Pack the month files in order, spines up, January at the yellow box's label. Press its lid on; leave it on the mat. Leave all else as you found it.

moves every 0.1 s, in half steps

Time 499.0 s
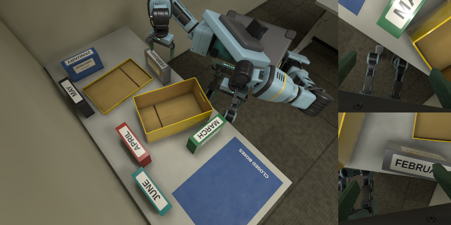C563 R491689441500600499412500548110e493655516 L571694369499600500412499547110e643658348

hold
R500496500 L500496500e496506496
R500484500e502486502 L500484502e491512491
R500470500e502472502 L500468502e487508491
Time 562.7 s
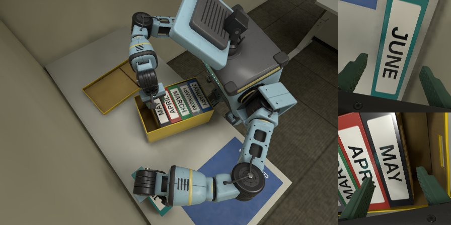C563 R485705371511599504407511464065e469650445 L482711271499600500424499435077e559655272

L500558500500500500500
L502536500
L502516500e498500500
hold
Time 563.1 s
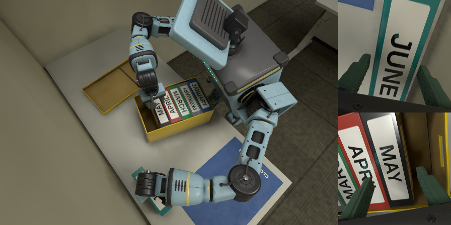C563 R485704371511599504407511464065e469650445 L482721271500600500424500435071e559658272

hold
L500500500500500500474
hold
hold
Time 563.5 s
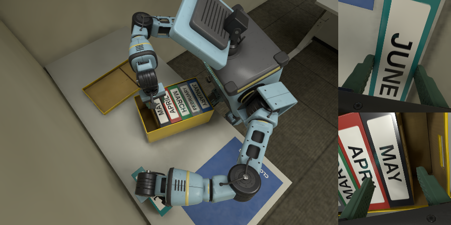C563 R485705371511599504407511464065e469650445 L482721271499600500424500435061e559658272

hold
hold
hold
R489500509500508500500 L500488500
R476500522500518502497 L500472500
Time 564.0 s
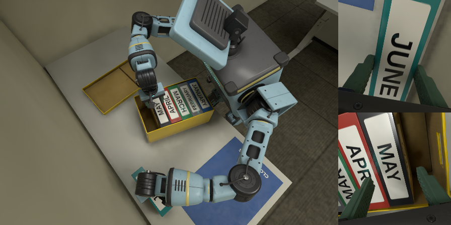C563 R483705372511599503406511469065e469650446 L482719271500600500424500435059e559658272

R456500540500532504500 L498442500
R439500557502544504500e492492564 L498418502
R430500566502552504500e495490574 L500406502
R427500570502556504497e497496576 L500402500
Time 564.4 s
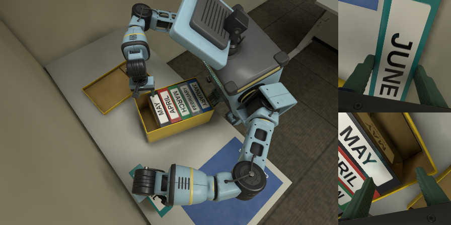C563 R470704385508600501400508503059e468649459 L482702271499600500424500435059e559652273

R425500570501556506500e501498572 L500402500e499476508
R425502570501556506500e504500567 L498404502e495464516
R425500570501556506500e507500561 L500408500e494454520
R425500570501556506496e507500555 L500412500e492456521
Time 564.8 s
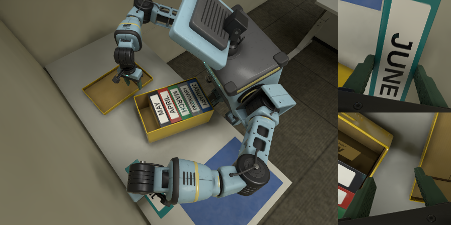C563 R453705400504600499410504544055e469649474 L482682271499600500424500435059e558643276

R428498566501554506500 L500438502
R432500562502550504500 L500464500
R450500546502536504500 L500482498
R469502527502522502500
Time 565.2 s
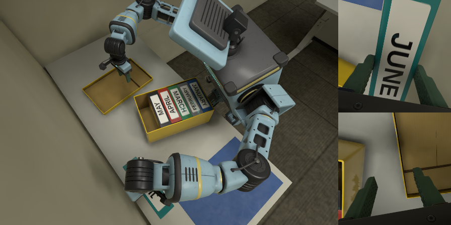C563 R441705412500600499429501571055e470650484 L482675271499600500424500435059e557639278

R487500513502510502500 L500498500
hold
R500500500500500500500
hold
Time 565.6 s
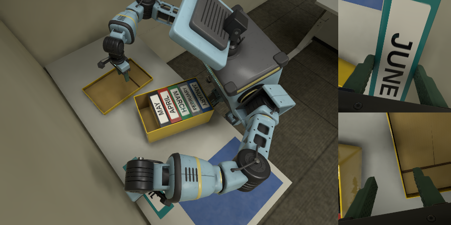C563 R440705413500600500432500573055e471650484 L482675271499600500424500435059e556639279

R500504500
R502522500
R502544500500500500496e498512502
R500570500e496522500
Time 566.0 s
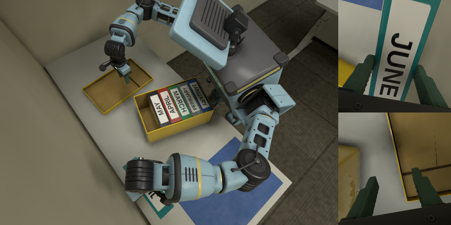C563 R440711413500600500432500573051e470652484 L482675271499600500424499435059e557639279

R498588500500500500497e494534499
R500602502500500500500e492544497
R500598500500500502496e493542493
R500598502e494544495
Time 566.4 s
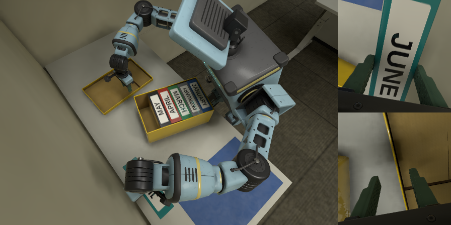C563 R439733413500600500432500573044e468660483 L482675271499600500424500435059e556639278

R500592500498500500487e495542491
R500584500
R500570500500500500491
R500552500
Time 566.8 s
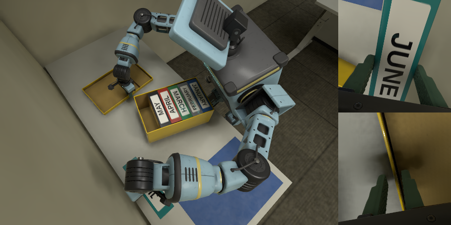C563 R439751413501600500432500573022e467669481 L482675271499600500424500435059e556639279

R500534500
R500516500
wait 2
R500500500500500500478
hold
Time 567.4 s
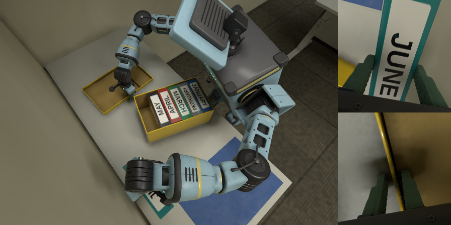C563 R439754413500600500432500573022e467672480 L482675271499600500424500435059e556639279

hold
hold
hold
hold
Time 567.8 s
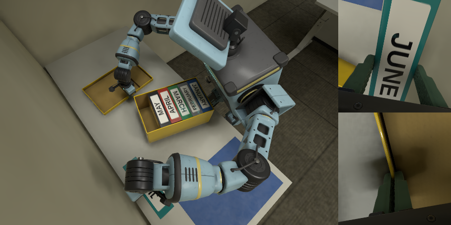C563 R439754413500600500432500573003e467672480 L482675271499600500424500435059e556639279

hold
hold
R502488502 L502496518500502500500
R502472502 L505496539500504500500
R500446502 L508496569500506500500
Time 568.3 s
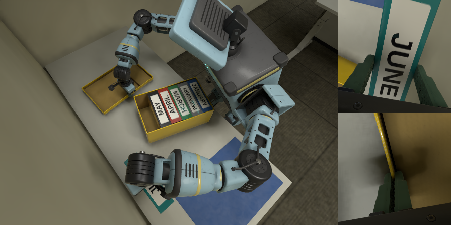C563 R439750413501600500432500573003e467671481 L483675277499600500423499437059e557639278

R500424502e503460510 L511496597500510500500
R500410502e505452512 L512496616500514500500
R502404502e507456515 L513496622502514500500
R502404502e507456511 L513498624502512500500
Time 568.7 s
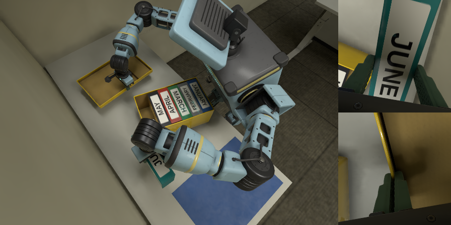C563 R440730414500600500432501573003e468662484 L486675302499600500417499444059e558637279

R500404500e507456507 L513496624500514500500
R502410500e508458505 L515498624500514500500
R500418502 L513496624502514500500
R500440502 L513498626502514500500
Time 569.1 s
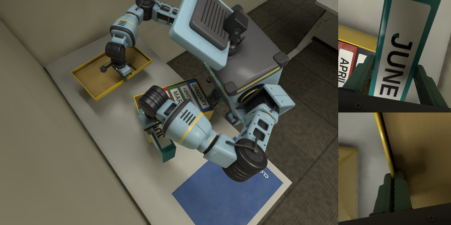C563 R440711414500600499432501573003e470653485 L489675329499600500412499453059e552633284

R500464500500500502500 L513498624500514500500e460476547
R500484500 L511498618500512500500e459474553
L510496607500512500500e461478553
L509498579500508500500e470488541
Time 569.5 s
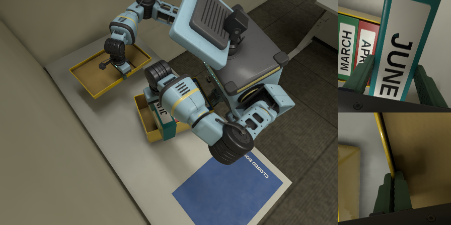C563 R440708414500600499432500573003e471651485 L492675354499600500408499462059e544628295

L506498549500506500500e482494526
L502498520e493496511
hold
L500496500
hold
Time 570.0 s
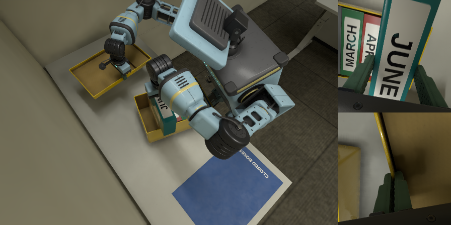C563 R440708414500600499432500573003e471651485 L492675358499600500407499463059e541627299

hold
hold
L492498503
L479500508
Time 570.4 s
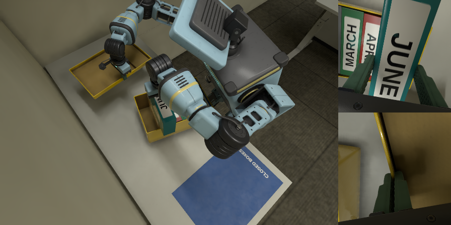C563 R440708414500600499432500573003e471651485 L492675358499600500407499463059e541627299

L460502517
L446504523
L439506527502500500500
L440506525
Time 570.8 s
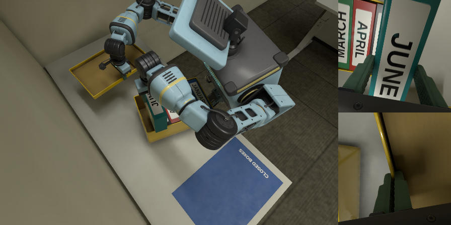C563 R440708414500600499432500573003e471651485 L481676363500600501407500464059e534629307

L452510520
L467514513
L483518507
L496520502
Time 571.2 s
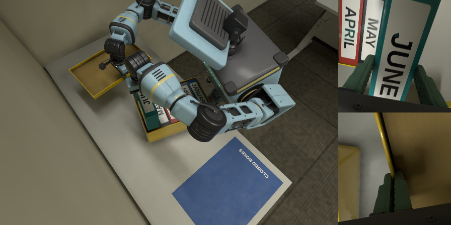C563 R440708414500600499432500573003e471651485 L473680366499600501407500463059e529632313

L500522502
L502522500
L502530500
L500538500e498508496
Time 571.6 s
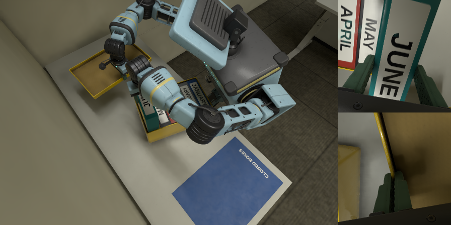C563 R440708414500600499432500573003e471651485 L473685366499600501407500463059e528635312

L500550500e494516495
L500558500e493526491
L500570500e491530493
L500570500
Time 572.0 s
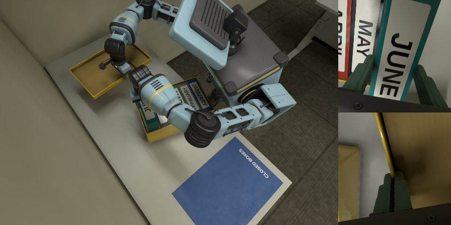C563 R440708414500600499432500573003e471651485 L472699366499600501407499463059e526640311

L502566500
L502558500
L502544500
L500528500
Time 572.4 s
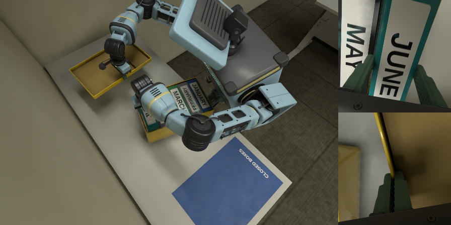C563 R440708414500600499432500573003e471651485 L473713366499600501407500463059e524647310

L500516500
L500510500
hold
L500498500
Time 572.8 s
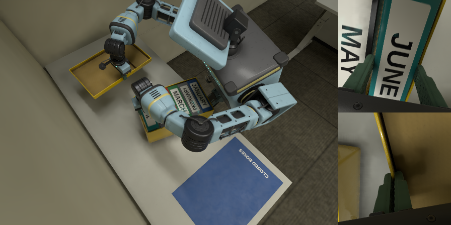C563 R440708414500600499432500573003e471651485 L472716366499600501407500463059e524648310

hold
hold
L502500500500500500510
L502500500500500500506
hold
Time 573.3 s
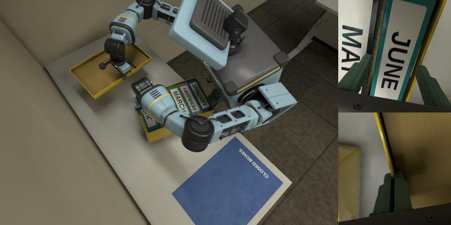C563 R440708414500600499432500573003e471651485 L473716366499600501407500463065e524648310

L500500500
hold
hold
R502494502502494500500 L500486500
R504488504502484500500 L500466500
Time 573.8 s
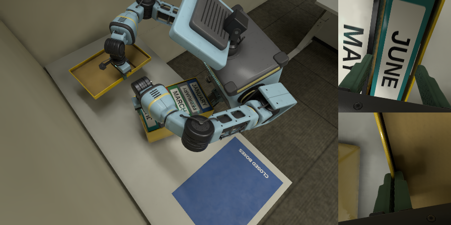C563 R440707414500600500429500571003e471651485 L472713366499600501407500463065e524648310

R505478507500470500500 L498442498502504504500
R507472511500458500500 L498428498505508509500
R509468513500450500500 L494428497509514517500
R511466515502448500500 L492436495514522525497
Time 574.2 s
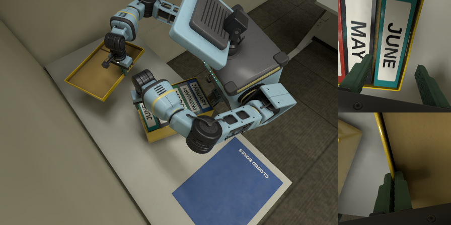C563 R442701417500600499410501543003e472650487 L472699366490599506405492471065e528642307

R509466513502448502500e509486513 L490444495517528534500e541486445
R509466513500446502500e509486513 L489452493521532538500e544498440
R511466513500446500500e507490513 L488452495520534540500
R509464513500448500500e507488511 L490452495520534540500
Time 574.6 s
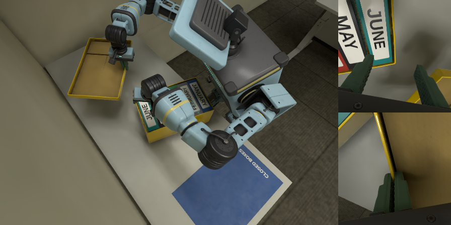C563 R444694419500600499400500503003e473648490 L469687365466590526406467492062e537641294

R509466513502448500500 L492452495521534538500
R509466513502446500500 L492452495523534538497
R509466513500446500500 L492450495523534538497
R509466513500448500500 L492450495520534540500
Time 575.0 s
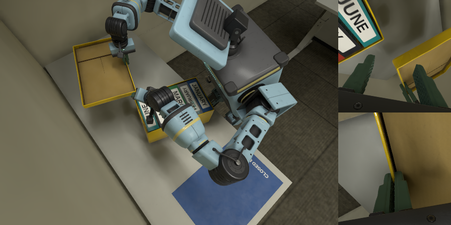C563 R446686422501600500407500462003e474646492 L468676364452572550420441507059e546649282

R509466515500448500500 L494450495520534540500
R509466513500446502500e507492511 L496450496521534538500
R509466513500446502500e507486507 L496448496521534538500
R511466513500446500500e507490509 L496448496522534540497
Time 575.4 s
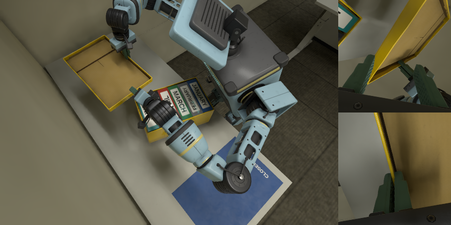C563 R449679425500600500431500428003e476644494 L467665363450547573444418514056e551660276

R509466513500448500500e505496509 L499448494522534540500
R509466515500448500500e505492507 L501448494520536540500
R509466513500446500500e507486507 L501448494520536540500
R509466513500446500500e511478507 L503448494522534540500
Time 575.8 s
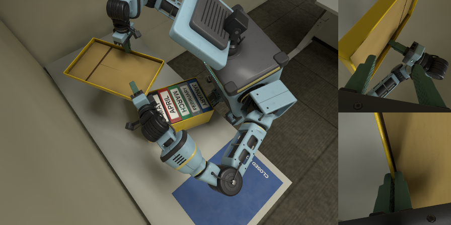C563 R451671428500600500466500406003e477642496 L467653361462520590475404510056e549675277

R509466513500448500500e513478509 L503452492521532538500
R509466513498448500500 L503454492519530536500
R509468513498450500500 L504466496514524527500
R507470513500454500500 L502480498509516517500
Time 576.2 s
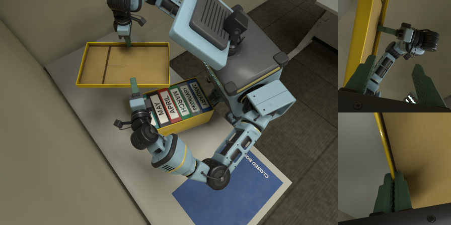C563 R453664431500600500504500400003e479639497 L468645359478501598499400501056e543684284

R507478509500466500500 L500490500
R506486505500478500500 L500496500502502502500
hold
R500498500500498500500
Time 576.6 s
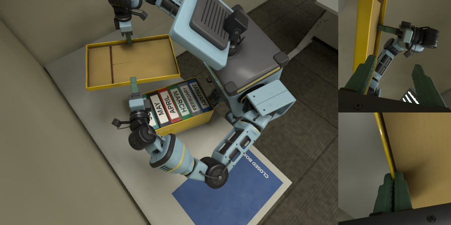C563 R454662432500600500518500402003e479639497 L468644359480499598501400499056e541685285

hold
R500500500498498500500
hold
hold
hold
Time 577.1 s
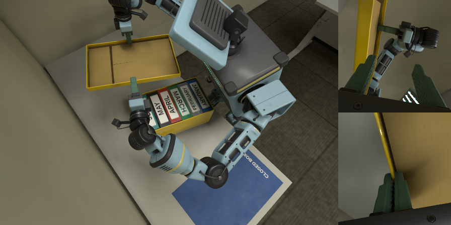C563 R454662432500600500519500402003e479639497 L468644359480499598501400500056e541685285

B493504504
B481510512
B467516520
B457521526
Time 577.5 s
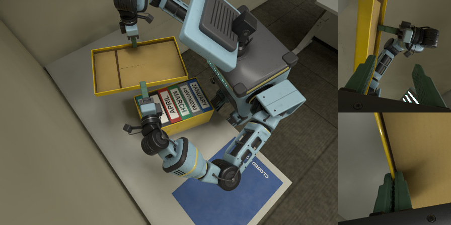C563 R463662426501600500524500403003e485639493 L481644353476499597500400499056e554685283

R510494499 B450525529
B448526531
B450525530
B456522527
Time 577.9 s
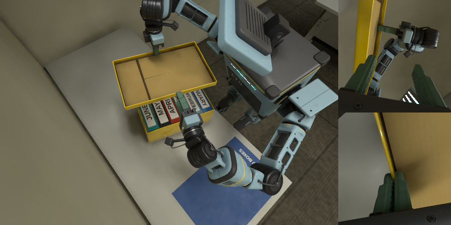C563 R485661414500600500532500405003e502639482 L509644343468499595501400500056e591685279

B465517521
B477511514
L492504501 B490505506
hold
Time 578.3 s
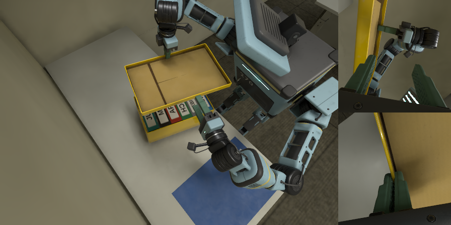C563 R498661409500600500536500407003e511639477 L525644339463499593501400500056e609685279

hold
hold
hold
hold
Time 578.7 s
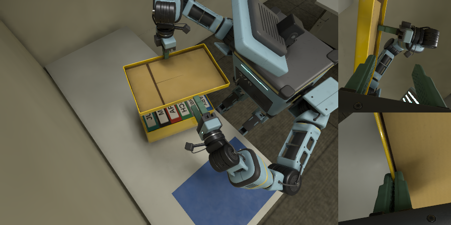C563 R497662409500600500536500407003e511639477 L524644339464499593501400500056e608685279

hold
hold
hold
hold
L500506504500500500497
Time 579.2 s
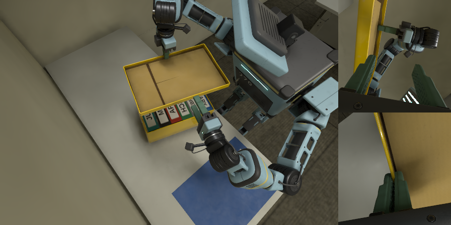C563 R497662409500600500536500407003e511639477 L524644339464499593501400500056e609685279

L495516510
L490530517500500500497
L490540525500500500496
L487546529
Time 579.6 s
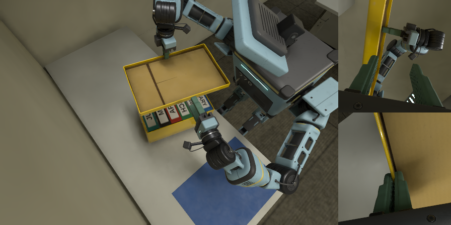C563 R497662409500600500536500407003e511639477 L522650343464499593501400500049e608689280

L485548529
L490538523
L495526516
L497514510
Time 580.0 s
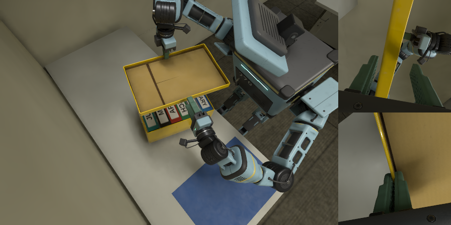C563 R497662409500600500536500407003e511639477 L520658347464499593501400500049e607694282

hold
L500500500
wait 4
L498500500
hold
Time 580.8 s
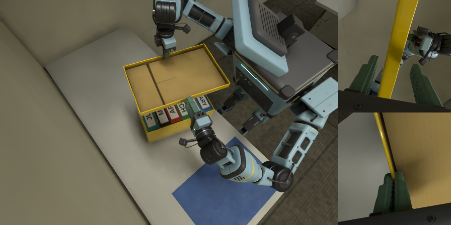C563 R497662409500600500536500407003e511639477 L519659348463499593501400500049e607694283

hold
hold
L497500506500500500492
L497500514500500500485
L494502518
